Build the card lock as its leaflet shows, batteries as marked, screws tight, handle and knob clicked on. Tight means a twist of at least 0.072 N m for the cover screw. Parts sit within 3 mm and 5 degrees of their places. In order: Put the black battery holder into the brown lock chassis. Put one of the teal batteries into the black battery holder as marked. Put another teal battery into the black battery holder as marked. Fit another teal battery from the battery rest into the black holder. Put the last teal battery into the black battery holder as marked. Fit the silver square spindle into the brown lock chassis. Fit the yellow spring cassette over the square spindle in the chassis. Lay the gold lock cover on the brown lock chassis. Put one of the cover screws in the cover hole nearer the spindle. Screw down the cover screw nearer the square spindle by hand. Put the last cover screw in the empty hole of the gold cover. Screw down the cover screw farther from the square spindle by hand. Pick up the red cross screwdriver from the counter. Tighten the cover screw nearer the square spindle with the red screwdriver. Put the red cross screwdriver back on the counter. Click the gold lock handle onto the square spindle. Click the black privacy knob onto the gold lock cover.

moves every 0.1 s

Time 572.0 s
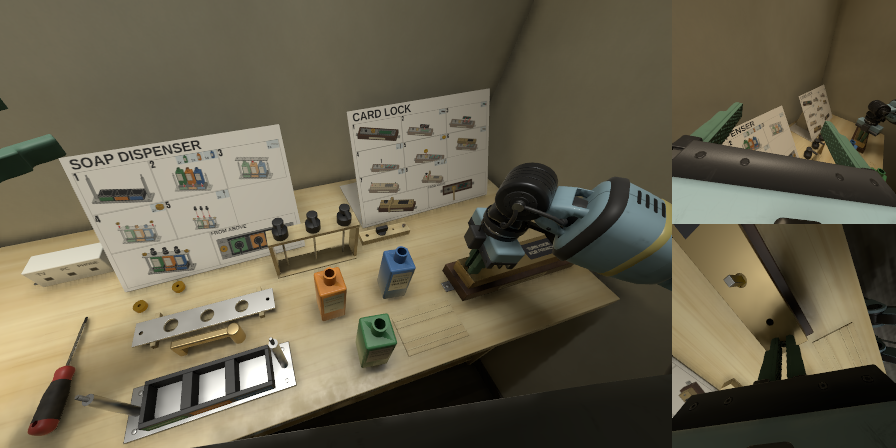C548 R576621327500600500488500401008e631569273 L423532314554506584583514445110e374588224 E493548

R499500499500530500500
R499500499500510500500
hold
hold
R499500499499477501505
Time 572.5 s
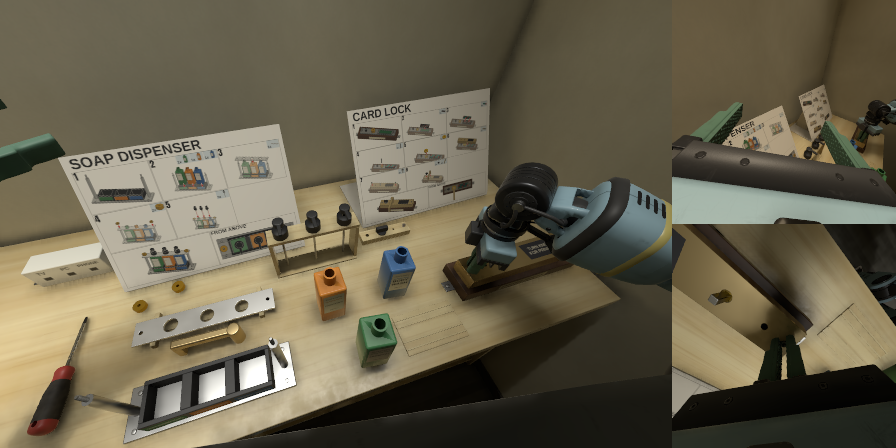C548 R576621327500600500475500403008e631570273 L423532314554506584583514445110e373588224 E493548

R499500499499454501500
R499500499500447500500
R500500501500446500500
R500500501500446500500
R500500500500447500500
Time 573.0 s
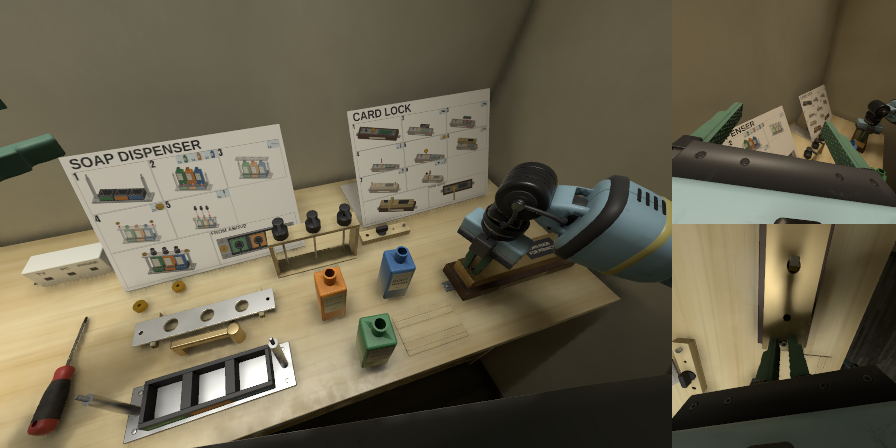C548 R576621327500600500568500427013e631568273 L423532314554506584583514445110e374588224 E493548

R500500500500446500500e502493501
R500500500500446500500
R500500500500447501500
R500500500500447501500
R501500500500447500500
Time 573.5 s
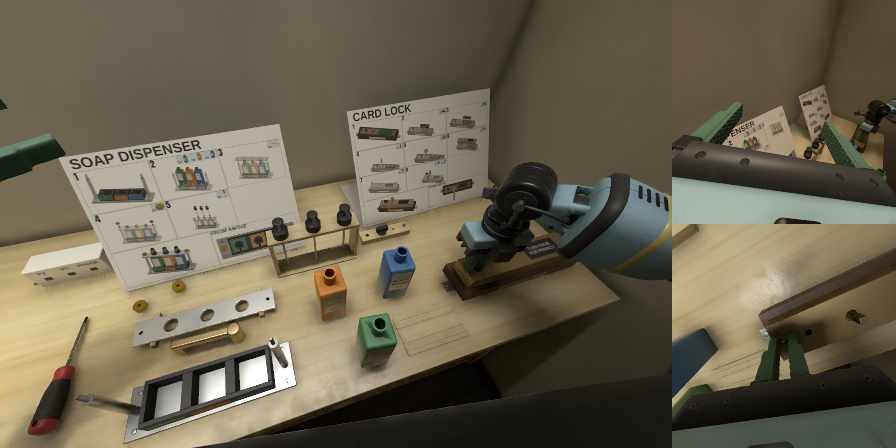C548 R576621327500600500598500520013e632566274 L423532314554506584583514445110e374588224 E493548

R500500500500447500500
R500500500500446500500
R500500500500447500500
R500500500500447500500e501494501
R500500500500447500500
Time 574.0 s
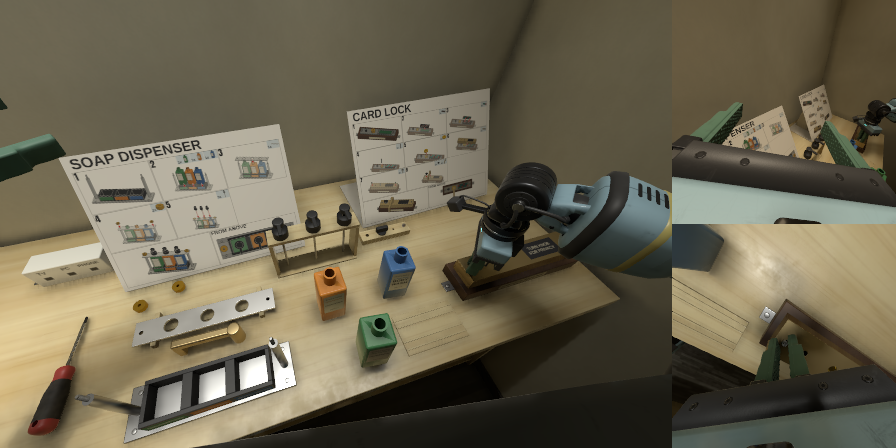C548 R576621327500600500534500594013e632564274 L423532314554506584583514445110e374589224 E493548

R500500501500447500500
R500500500499447500500
R500500500499447501500
R500500500500446501500
R500500500500447500500
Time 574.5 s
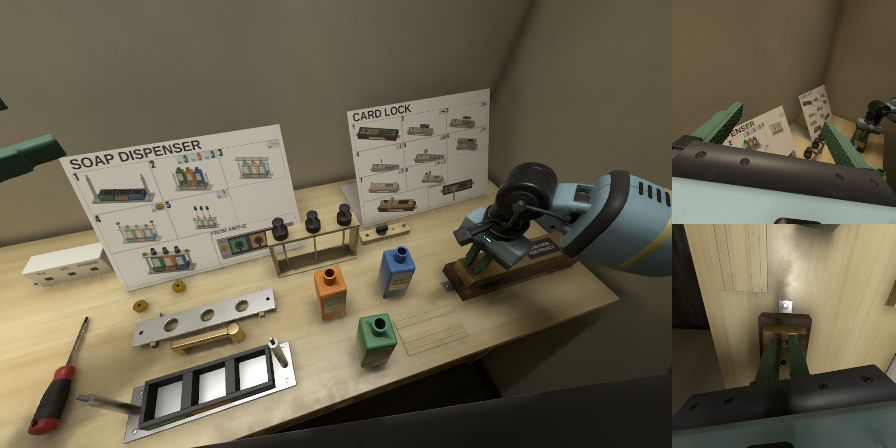C548 R576621327500600500437500578013e632562275 L423532314554506584583514445110e374589224 E493548

R500500500500448500500
R500500500500447500500e501494501
R500500500500447500500
R500500500500447500500
R500500500500447500500
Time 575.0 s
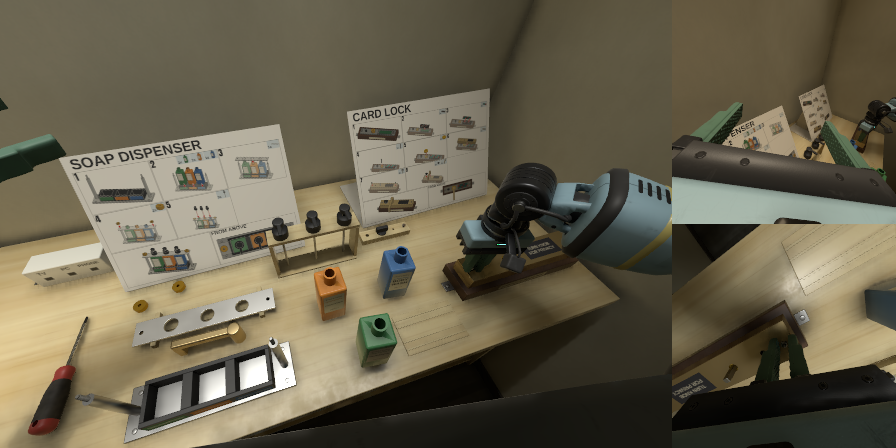C548 R576621327500600500400500498013e633561275 L423532314554506584583514445110e374589224 E493548

R500500500500447500500
R500500500500454500497
R500500500500492500497
R500500500500533500497
R500500500500551500500
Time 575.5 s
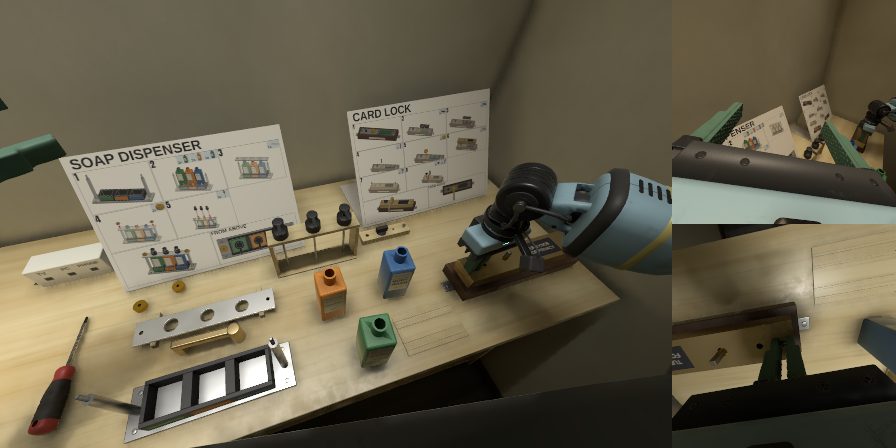C548 R576621327500600500403500475008e633561275 L423532314554506584583514445110e374589224 E493548

R500500500500554500500e500500500
R500500500500553500500
R500500500500554500500
R500500500500554500500
R500500500500554500500
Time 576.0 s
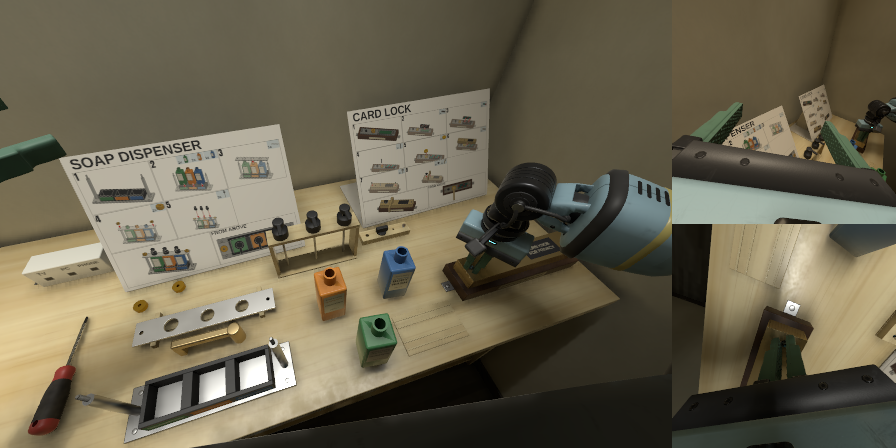C548 R576621327500600500428500570008e632562275 L423532314554506584583514445110e374589224 E493548

R500500500500554500500
R500500500500554500500
R500500500500554500500e500500500
R500500499500554500500
R501500499500553500500
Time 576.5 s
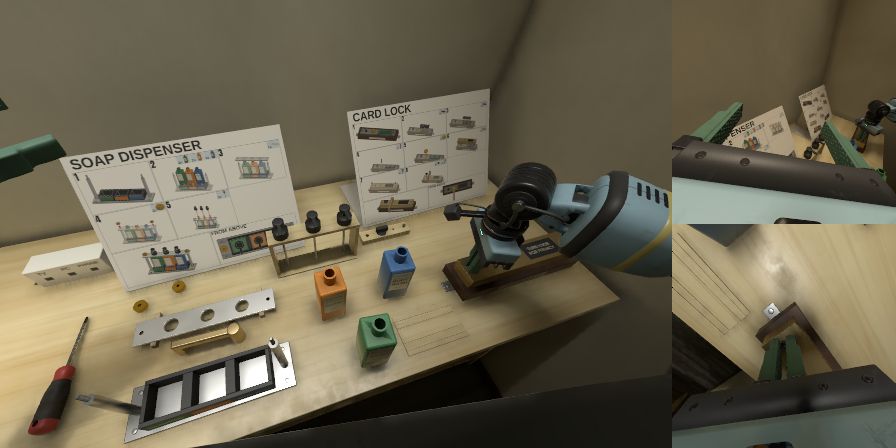C548 R576621327500600500523500597008e632563274 L423532314554506584583514445110e374589224 E493548

R501500499500554500500
R500500499500554499500
R500500499500554499500
R500500499500554500500
R500500499500554500500e500500500
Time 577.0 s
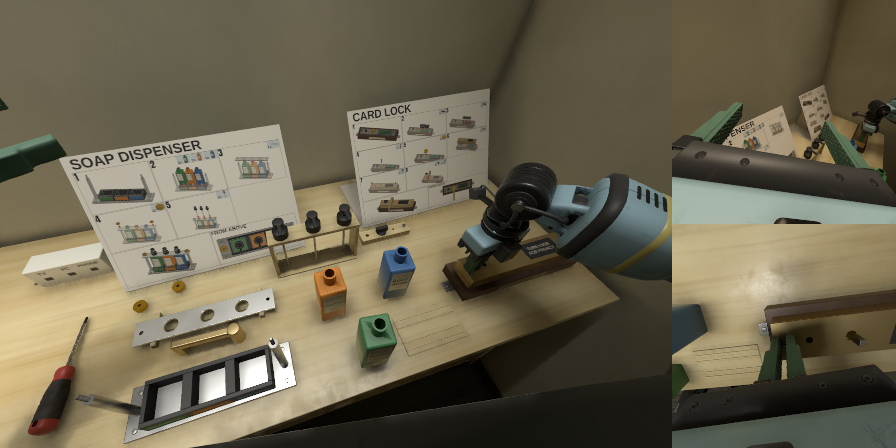C548 R576621327500600500595500530008e632566274 L423532314554506584583514445110e374589224 E493548

R500500499499553500500
R500500499499553500500
R500500499500554500500
R500500499500554500500
R500500499500554500500
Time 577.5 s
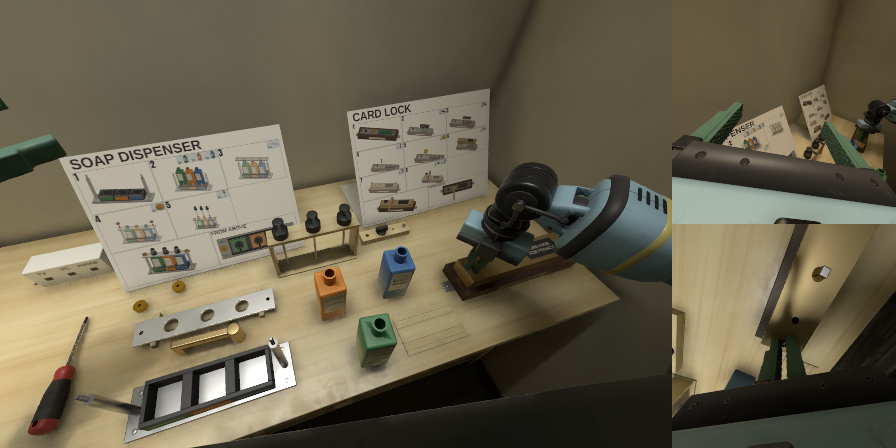C548 R576621327499600500575500434008e632567273 L423532314554506584583514445110e374589224 E493548

R500500499500553500500
R500500499499554500500e499502500
R499500499499554500500
R499500499500553500500
R499500499500550500500
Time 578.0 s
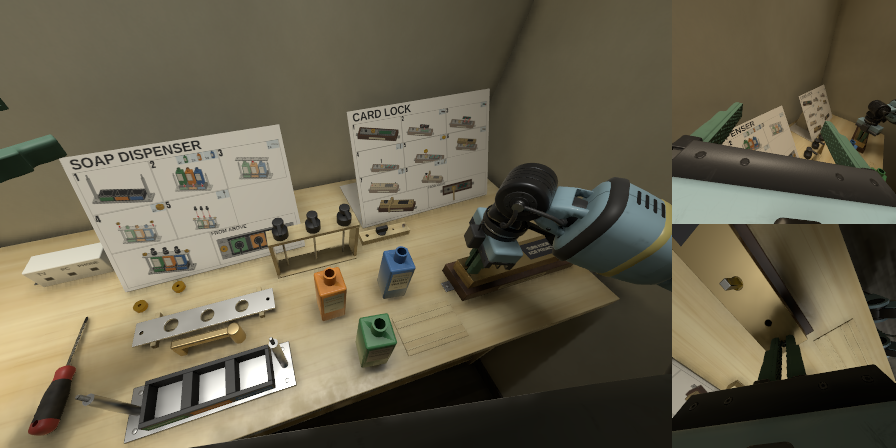C548 R576621327500600500492500400008e631569273 L423532314554506584583514445110e374589224 E493548

R500500499499530500500
R500500499499510500500
hold
hold
R499500499500477500505
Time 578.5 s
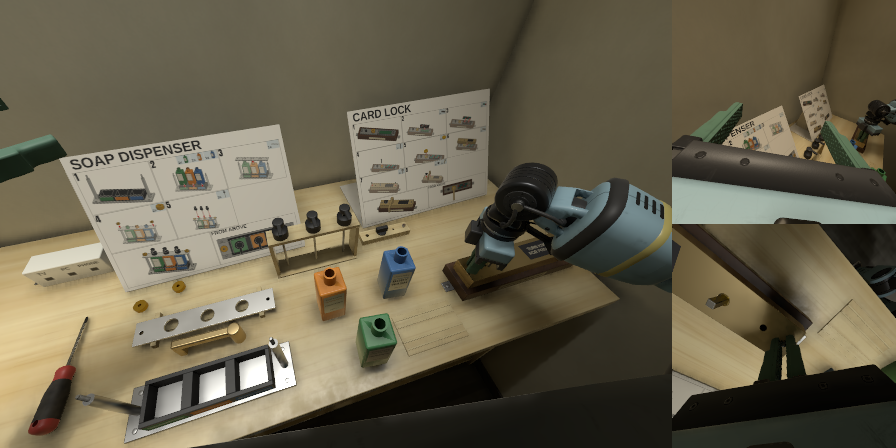C548 R576621327500600500469500405009e631570273 L423532314554506584583514445110e374589224 E493548

R499500499500454500500
R500500500500446500500
R500500501500446500500e502493502
R500500501500446500500
R500500500500446500500
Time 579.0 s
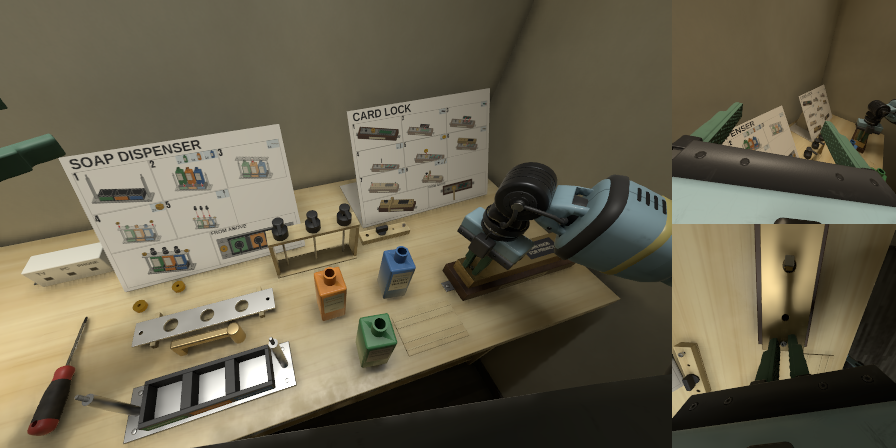C548 R576621327500600500565500424013e631567274 L423532314554506584583514445110e374588224 E493548

R500500500500446500500
R500500500500447500500
R500500500500447500500
R501500500499446500500
R501500500499446500500
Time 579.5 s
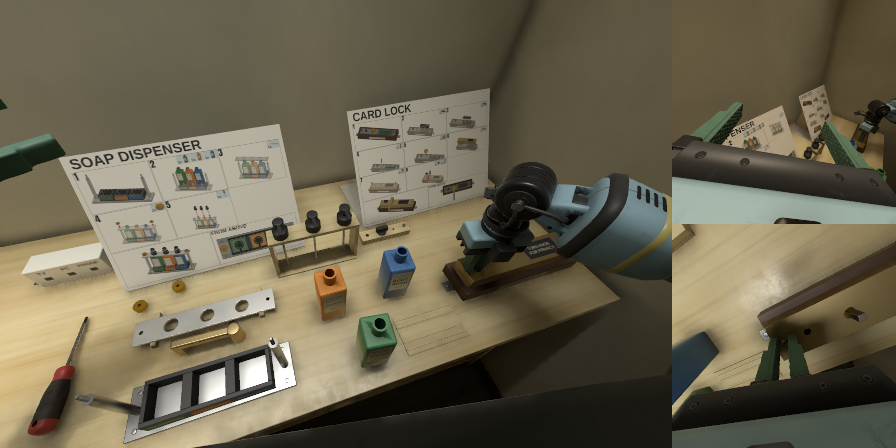C548 R576621327500600500599500516013e632566274 L423532314554506584583514445110e374588224 E493548

R500500500500447501500e501493501
R500500500500446501500
R500500500500446500500
R500500500500447500500
R499500500500446500500
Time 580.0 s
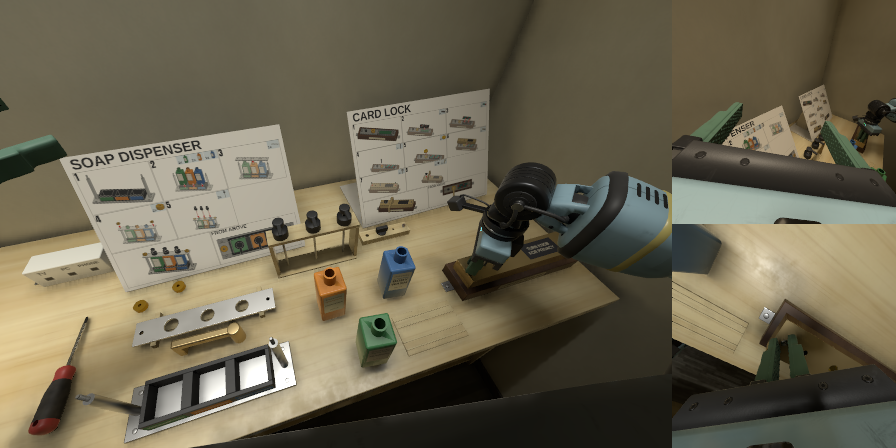C548 R576621327500600500537500593013e632564274 L423532314554506584583514445110e374589224 E493548

R500500500500446500500
R500500500500446501500
R500500500500447501500
R500500500500447500500
R500500500500446500500e500494502
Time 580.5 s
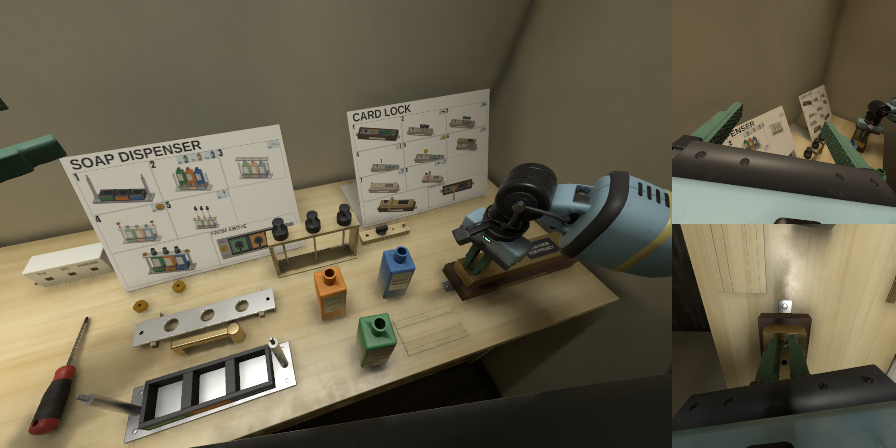C548 R576621327500600500439500579013e632563275 L423532314554506584583514445110e374589224 E493548

R500500500500446500500
R500500500500447500500
R500500500500447500500
R500500500500446500500
R500500500500447500500
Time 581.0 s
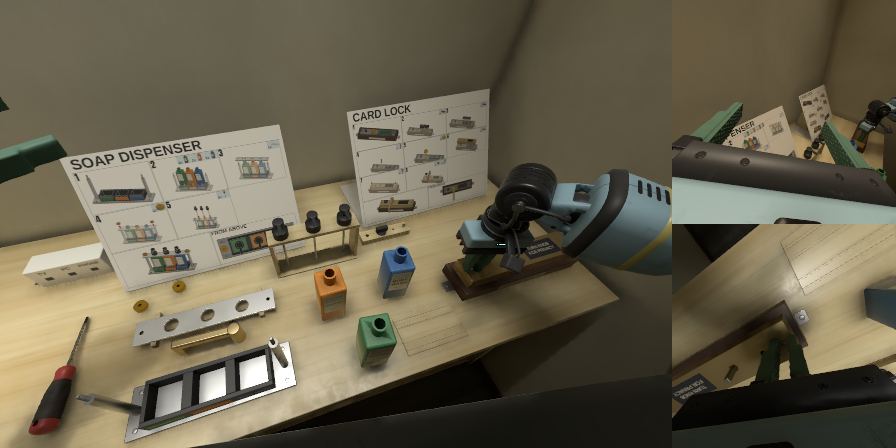C548 R576622327500600500401500489013e633561275 L423532314554506584583514445110e374589224 E493548

R500500500500446500500
R500500500500454500497
R500499500500492500497
R500499500500533500497
R500500500500550500500e499501501
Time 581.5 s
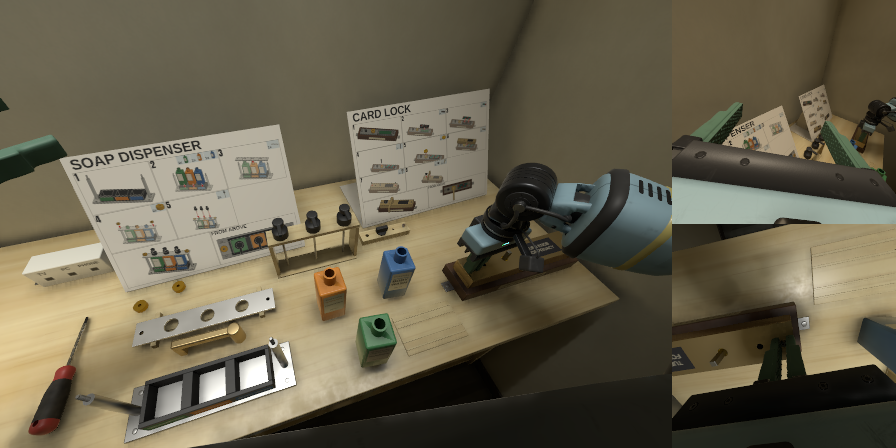C548 R576621327500600500403500475008e633561275 L423532314554506584583514445110e374589224 E493548

R500500500500553500500
R500500500500554500500
R500500500500554500500
R500500500500553500500e499500501
R500500500500553500500
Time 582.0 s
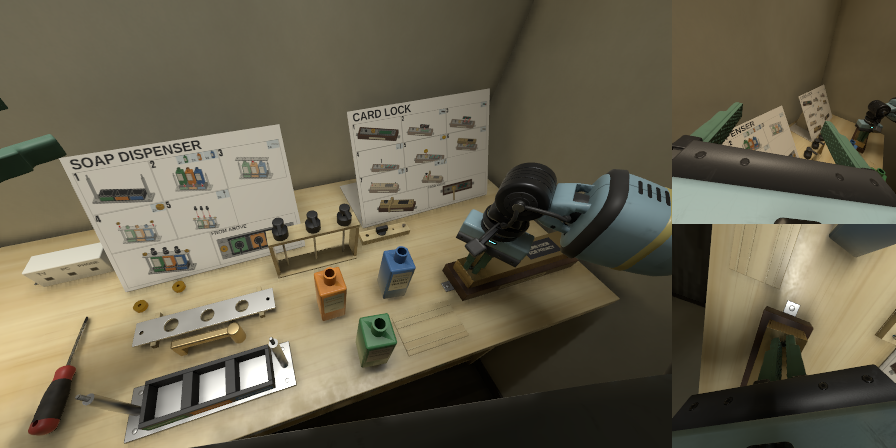C548 R576621327500600500428500570008e632562275 L423532314554506584583514445110e374589224 E493548

R501500500500554500500
R501500500500554500500
R501500500500554500500
R501500500500554500500
R501500499500554500500
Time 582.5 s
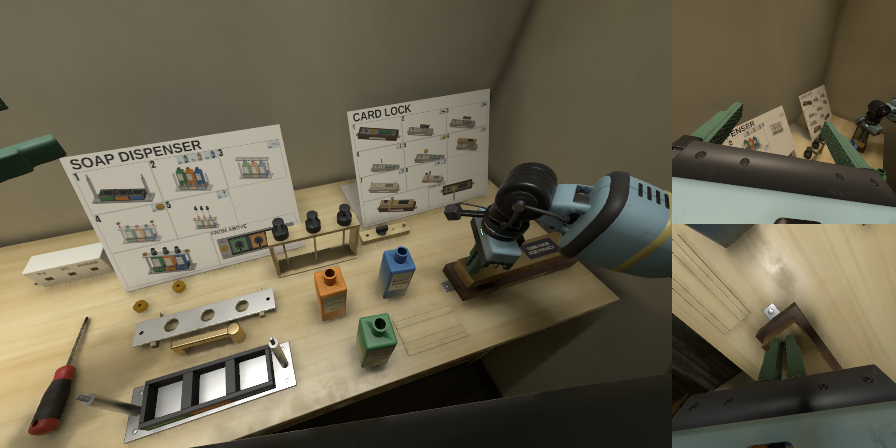C548 R576621327500600500513500599008e632564274 L423532314554506584583514445110e374589224 E493548

R501500499499553499500e500500500
R501500499499553499500
R501500499500554499500
R501500499500553500500
R500500499500554500500
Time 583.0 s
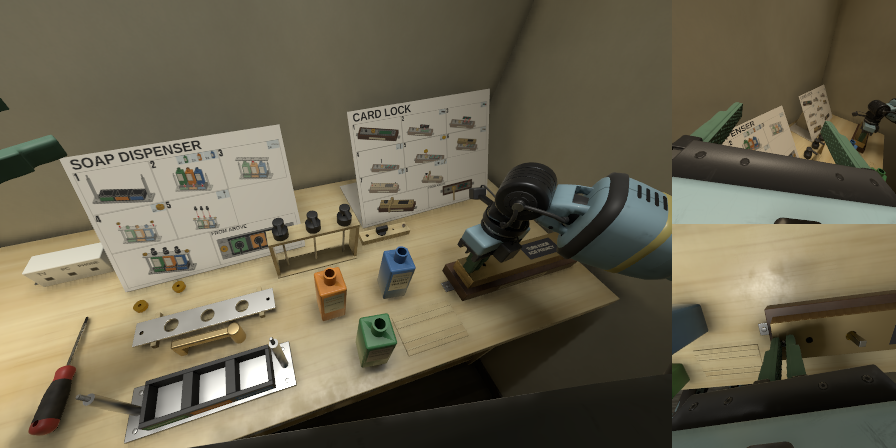C548 R576621327499600500595501530008e632565274 L423532314554506584583514445110e374589224 E493548

R500500499500554499500
R500500499499553499500
R500500498499553500500e500501500
R500500498500553500500
R500500499500553500500
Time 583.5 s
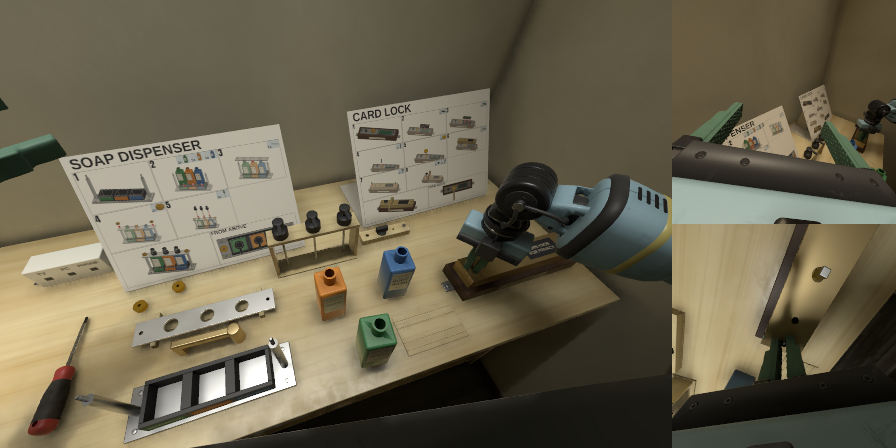C548 R576621327500600500581500442008e632567273 L423532314554506584583514445110e374589224 E493548

R500500499500553500500
R499500499500554500500
R499500499499553500500
R499500499499553500500
R499500499500550500500e499501500
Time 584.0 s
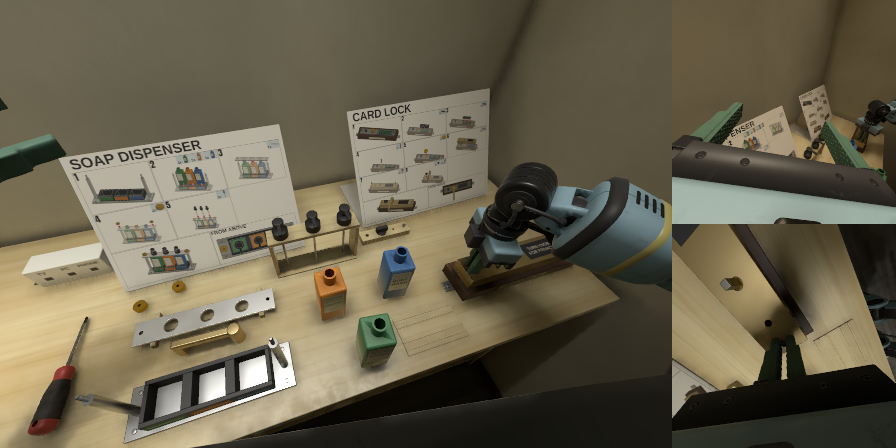C548 R576621327500600500483500402008e631570273 L423532314554506584583514445110e374589224 E493548

R499500499500530500500
R499500499500510500500
hold
hold
R499500499499500500505
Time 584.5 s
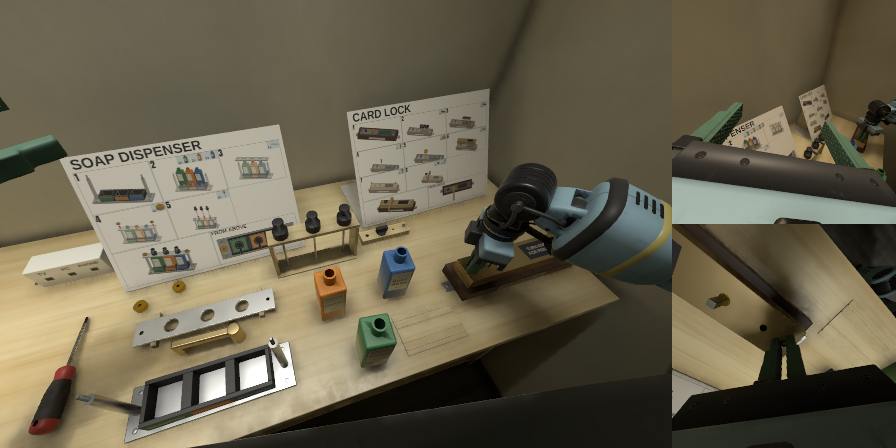C548 R576622327500600500465500406008e631570273 L423532314554506584583514445110e374589224 E493548

hold
R500500500500496501500
R501500501500477501500
R500500500500457500500
R500500500500448500500
